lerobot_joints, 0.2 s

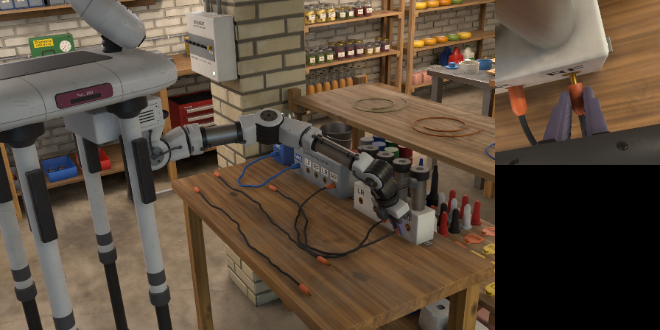R joints 22 96 112 61 -81 -67 -74, 745 -520 52, 41 -8 -91, -24 -97 -3, 15. Torso joints 647. Base. Camera -484 -1316 858, 59 71 -38, 75 -66 -6
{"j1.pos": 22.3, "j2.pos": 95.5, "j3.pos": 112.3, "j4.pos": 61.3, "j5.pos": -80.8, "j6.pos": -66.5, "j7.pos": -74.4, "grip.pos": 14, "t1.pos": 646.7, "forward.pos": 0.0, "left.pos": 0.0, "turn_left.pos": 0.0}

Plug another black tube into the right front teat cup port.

{"j1.pos": 22.7, "j2.pos": 95.0, "j3.pos": 112.1, "j4.pos": 59.4, "j5.pos": -80.9, "j6.pos": -66.4, "j7.pos": -73.1, "grip.pos": 0, "t1.pos": 646.7, "forward.pos": 0.0, "left.pos": 0.0, "turn_left.pos": 0.0}
